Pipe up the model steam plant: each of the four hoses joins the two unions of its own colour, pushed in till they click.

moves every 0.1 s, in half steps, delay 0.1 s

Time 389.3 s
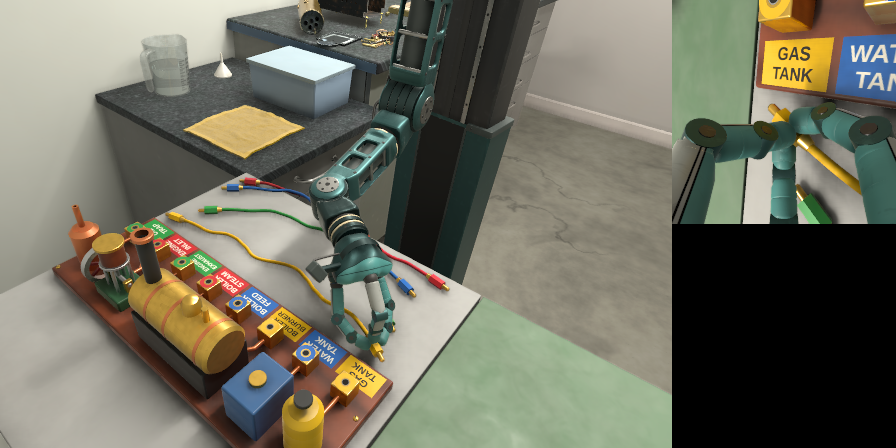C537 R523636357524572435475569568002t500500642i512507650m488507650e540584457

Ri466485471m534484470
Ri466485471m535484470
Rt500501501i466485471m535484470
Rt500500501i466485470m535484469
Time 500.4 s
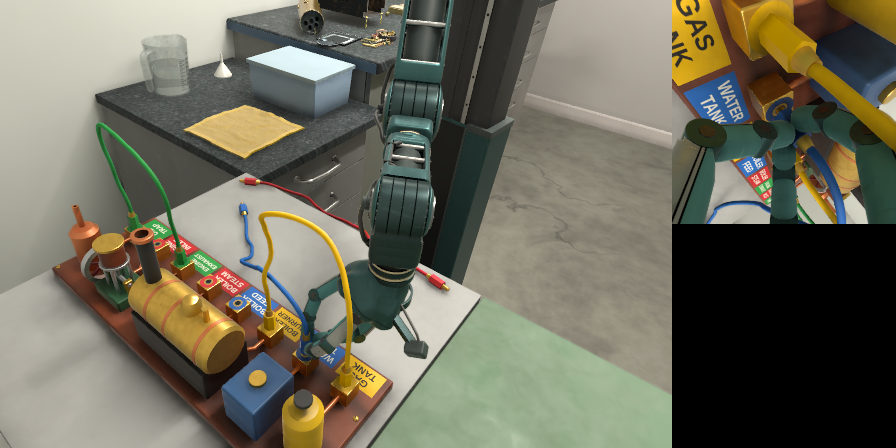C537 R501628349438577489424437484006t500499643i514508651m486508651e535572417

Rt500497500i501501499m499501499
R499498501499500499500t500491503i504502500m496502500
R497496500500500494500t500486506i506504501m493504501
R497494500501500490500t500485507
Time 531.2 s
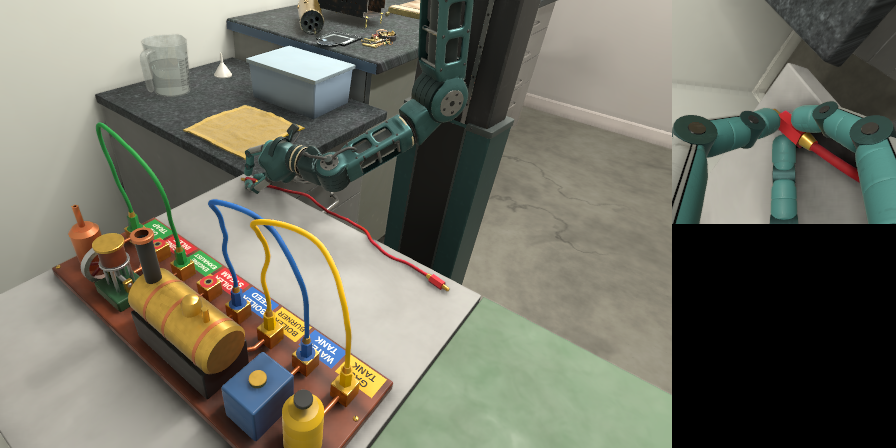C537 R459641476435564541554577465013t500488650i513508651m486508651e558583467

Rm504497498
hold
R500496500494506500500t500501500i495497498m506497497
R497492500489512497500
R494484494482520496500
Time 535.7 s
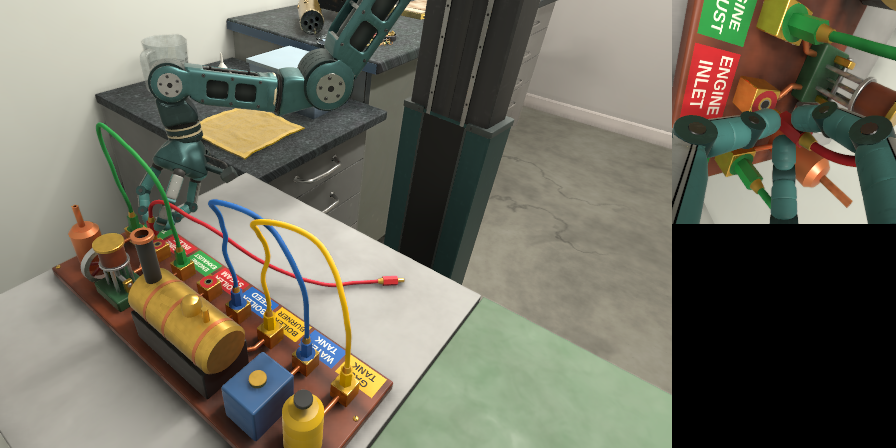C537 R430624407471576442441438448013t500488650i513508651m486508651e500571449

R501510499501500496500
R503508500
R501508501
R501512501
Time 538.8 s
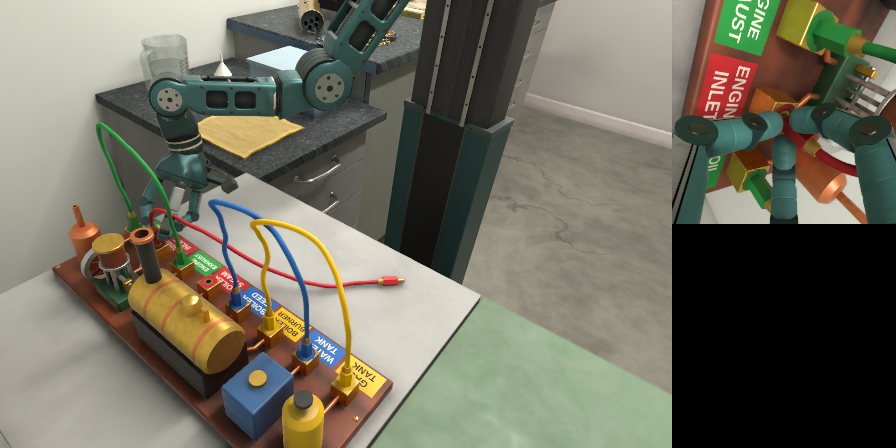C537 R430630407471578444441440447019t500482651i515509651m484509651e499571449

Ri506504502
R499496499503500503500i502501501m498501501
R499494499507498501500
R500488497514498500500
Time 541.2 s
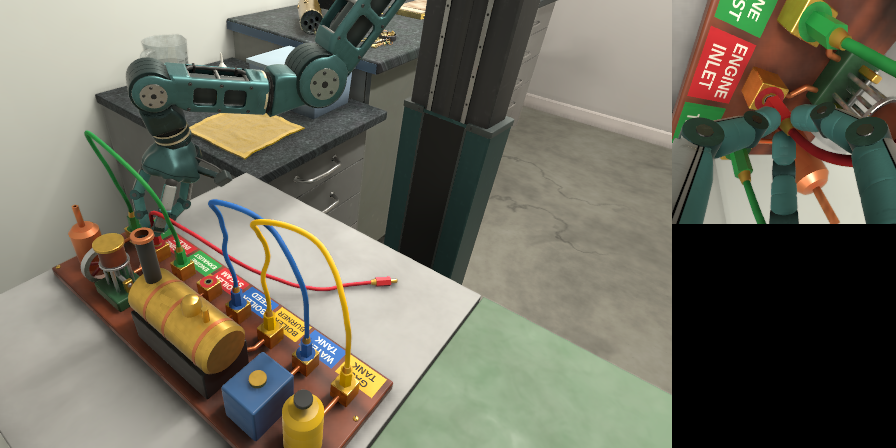C537 R428624405471589465444454431010t500488653i513507653m488507653e496567440

Rt500507496i491495495m510494495
R499502499t500507496i490494495m511494495
Rt500506497i492495496m509495496
R500506500
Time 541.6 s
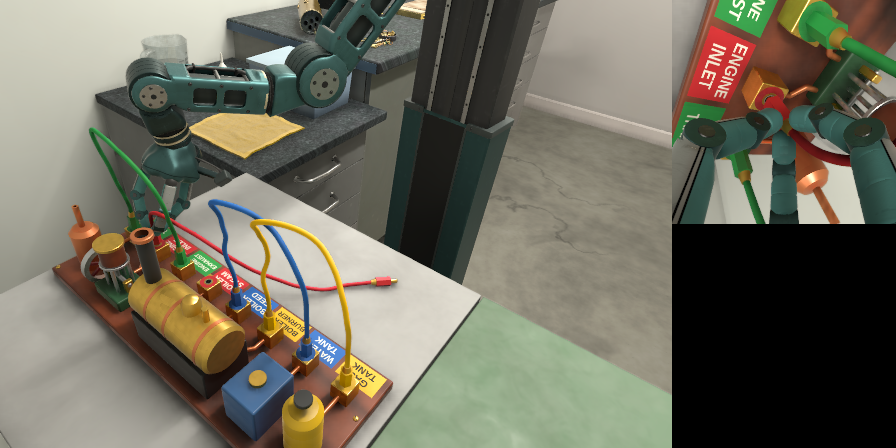C537 R428624405471589465444454431008t500490652i512507653m489506653e496567440

R501512501500500497500t500507497i491495495m510494495
R503518503501500496500t500506498i492495496m509495496
R504524504
R506530503504500496500
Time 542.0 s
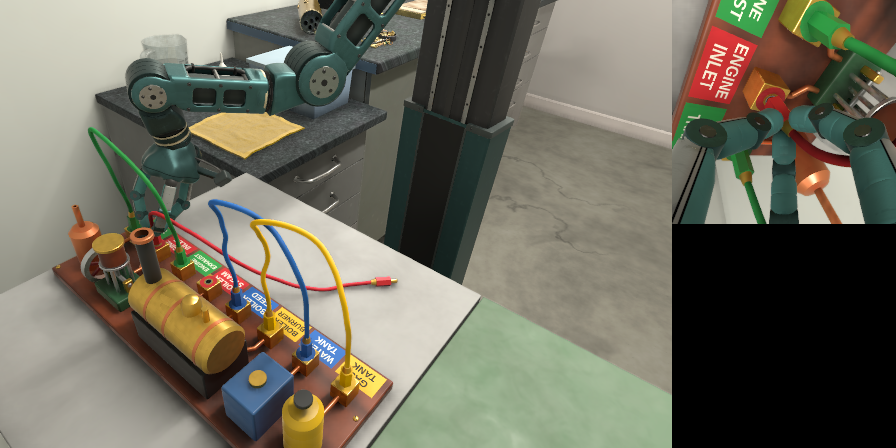C537 R428624406471589464444454431007t500490652i512507653m489506653e495566440

R504536501
R506540500504500493500t500505497
R506538500
hold
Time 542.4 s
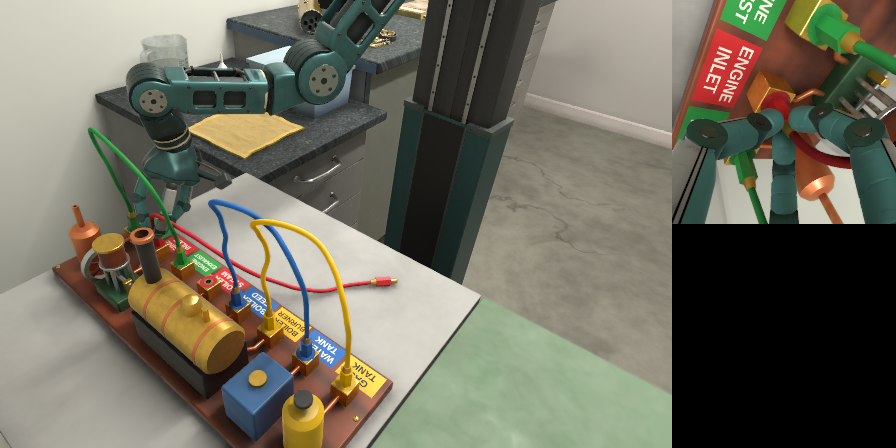C537 R428626406472589465444455430007t500490652i512507652m489506653e494565440

R506530500
R504520499501500496500
R503510500501500499500
R503504500500500500500
R503500500
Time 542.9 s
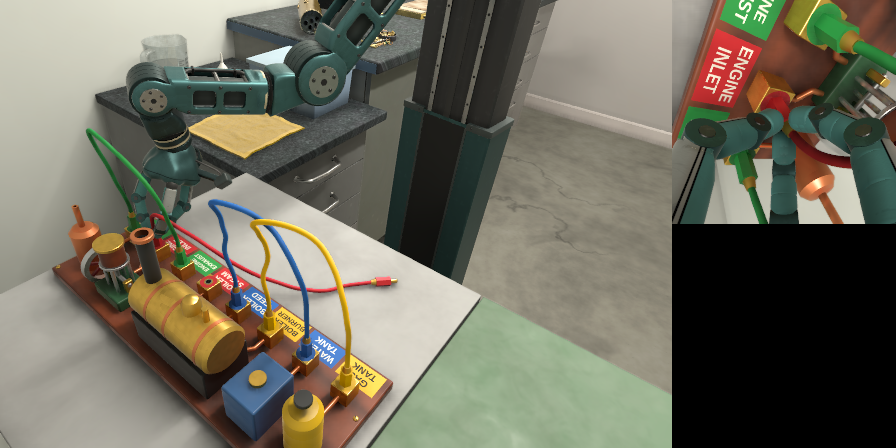C537 R428626406471589465444455430007t500490652i512507652m489506653e496567441

R501498499500500500500
R501500499
hold
hold
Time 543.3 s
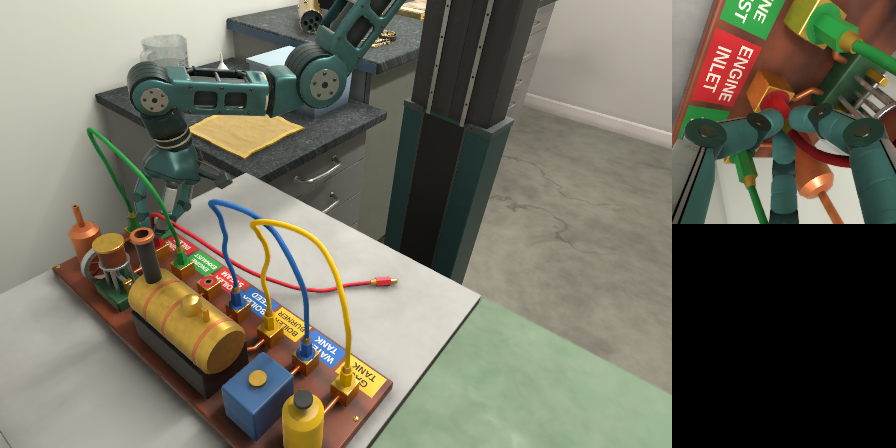C537 R428625406471589465444455431007t500490652i511507653m489506653e496567441

R501500499
hold
Rt500503498i494496496m508496495
R501498499t500496499i500500498m500500497
R506496503496502501500t500488501i508504500m492504499
R510492510490508504500t500485501i510506500m490506500
R520490522483514509500t500489501i510506501m490506501
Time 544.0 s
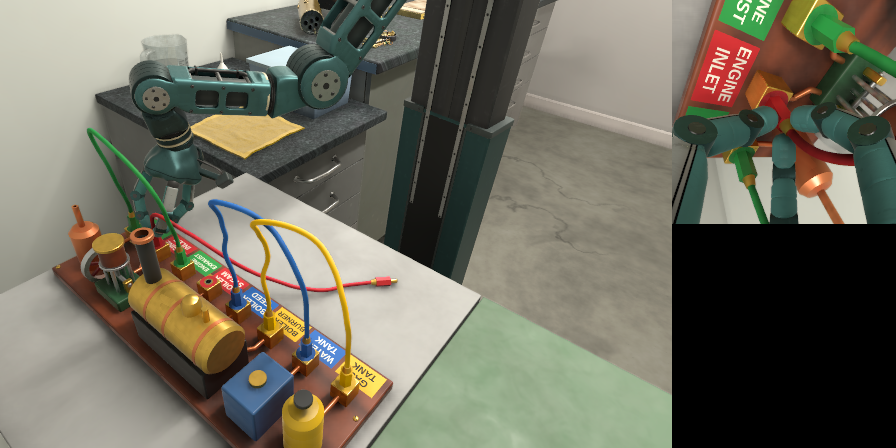C537 R429625407469588463443452433023t500480652i517510652m483510652e498569442

R530486532476520510500i505503500m495503500
R543486539475524509500i502501500
R550490540475528506500
R559500534477530500500
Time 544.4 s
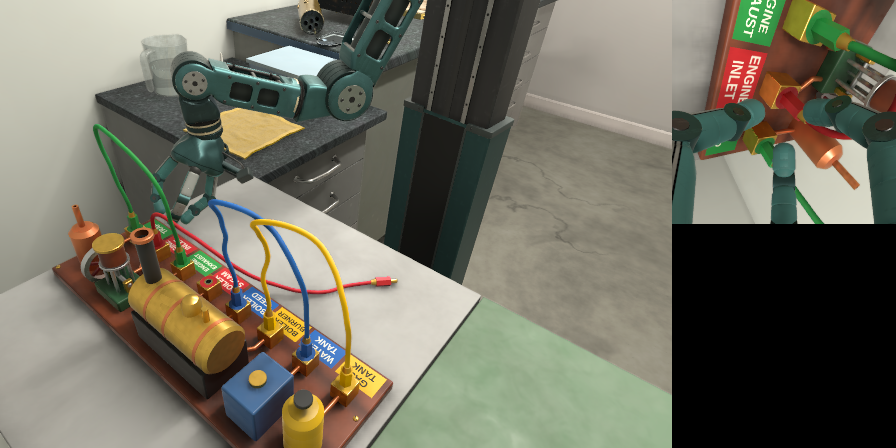C537 R437621414457578455437438453034t500475653i522513652m478513652e513578452

R570510526480532495500
R581516514484532490500
R593522504486530486500
R602522492487528482500
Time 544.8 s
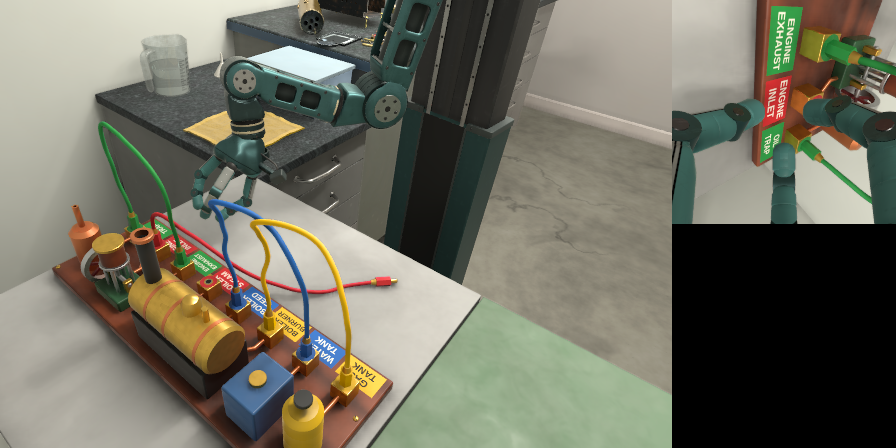C537 R454624418451575456425438478034t500475653i522513652m478513652e531583458

R606520485490526479500
R606514480492524476500
R604510475492522473500
R600508474494522472500
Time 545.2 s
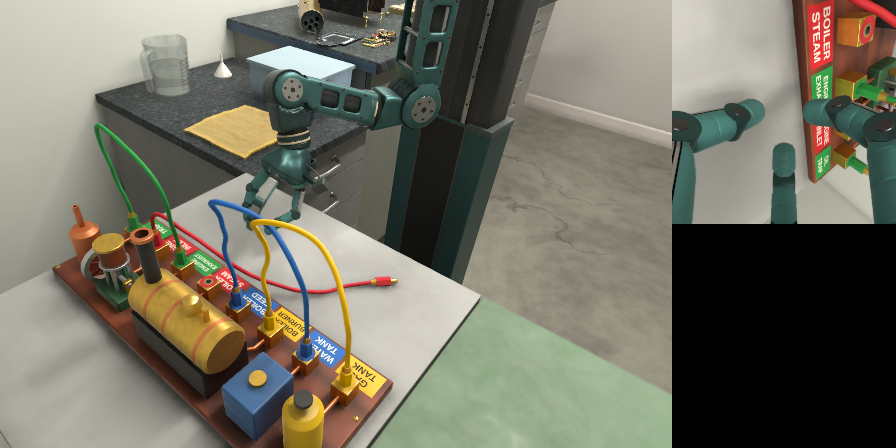C537 R477628414456580460413451496034t500475653i522513652m478513652e546584463

R596506473494522469500
R589502471495520468500
R581502470497518466500
R573502470498516465500
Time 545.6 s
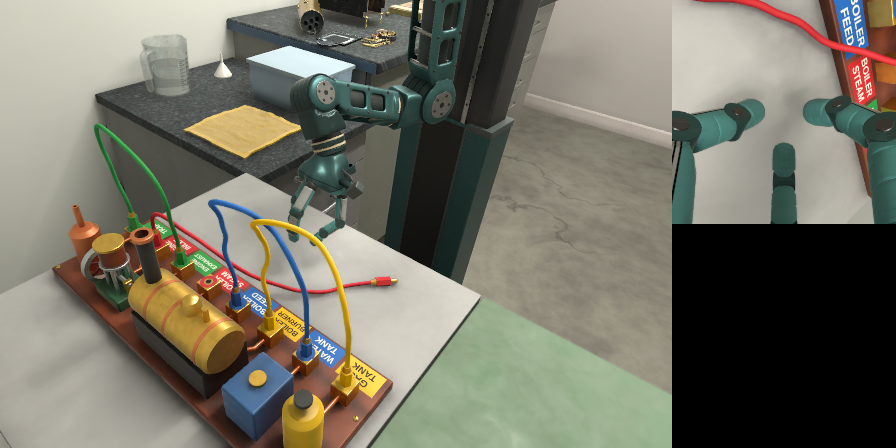C537 R497628408469588463405472512034t500475653i522513652m478513652e552584467

R569502472499514463500
R565500473501512462500
R560498475501510462500
R555498478502510463500
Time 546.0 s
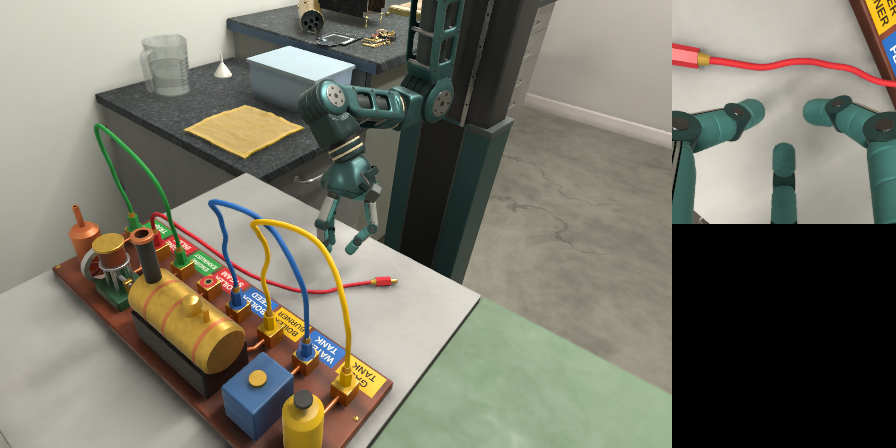C537 R511629402491593466402498521034t500475653i522513652m478513652e550584467

R551500479502510463500
R543502481504508462500
R535506484504508462500
R527510487504508462500
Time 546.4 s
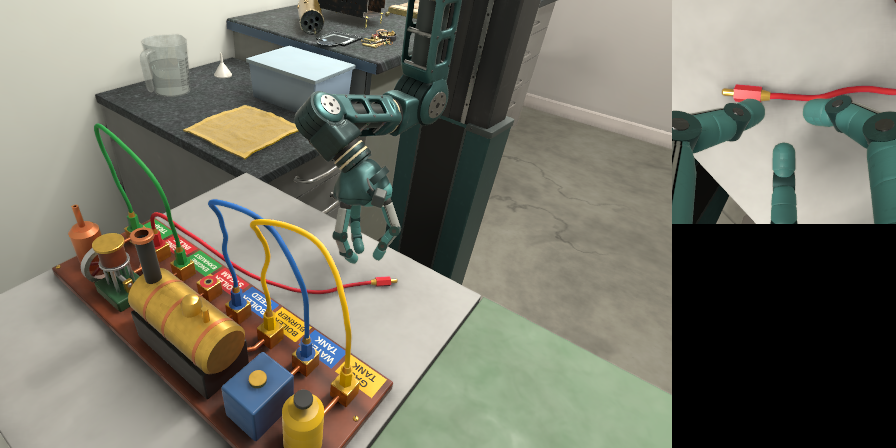C537 R522629398514594468407524528034t500475653i522513652m478513652e547584465

R521514490504508462500
R514518491505506463500
R508522494505506463500
R504522496505506466500
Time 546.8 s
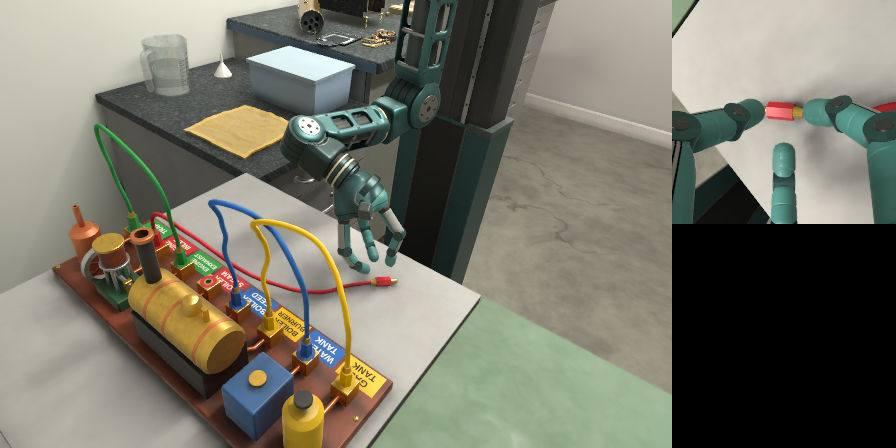C537 R526633396538588470418547534034t500475653i522513652m478513652e541584460

R501518499504504470500
R500514500504502476500
R497510500503502483500
R497506500501502490500
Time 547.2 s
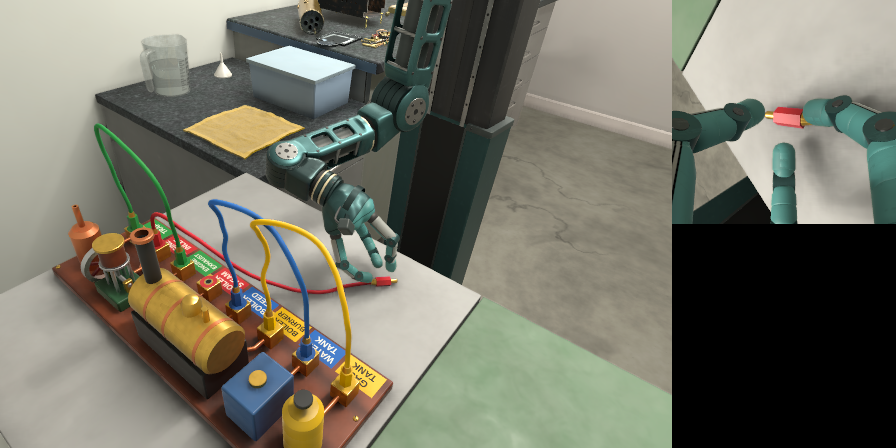C537 R526636396553580471429560537034t500475653i522513652m478513652e535584456

R500502500
hold
hold
R507502498
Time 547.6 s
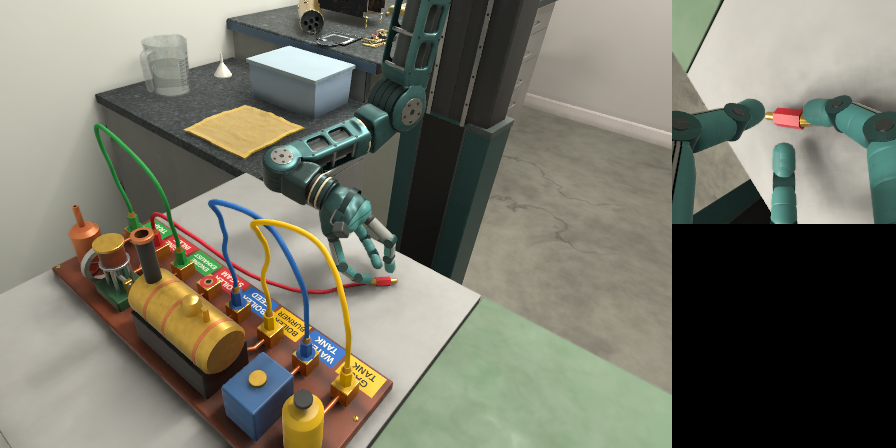C537 R526636396554579471431562537034t500475653i522513652m478513652e535584456

R513506496
R514514494
R513518496
R508518497
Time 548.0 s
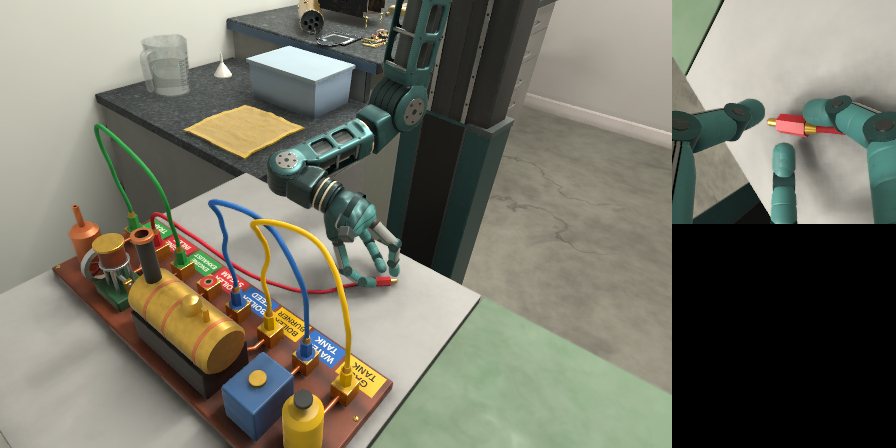C537 R529638395554579471430561537034t500475653i522513652m478513652e536584456

R506516497
R501512499
R500508500
hold
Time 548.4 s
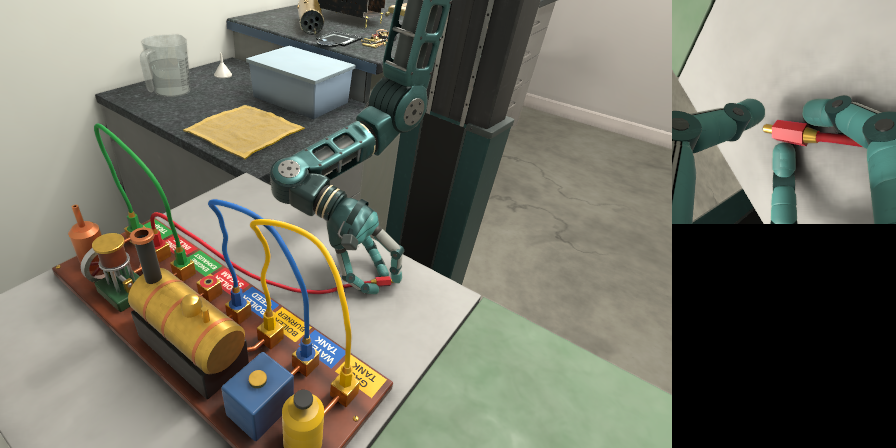C537 R530641395554579471430562537033t500475653i521512652m479512652e535584456

hold
R499504499t500503500i499499501m501499501
Rt500505500i497498501m503498501
R499506499t500505500
R500506500t500505500i496498500m504498500
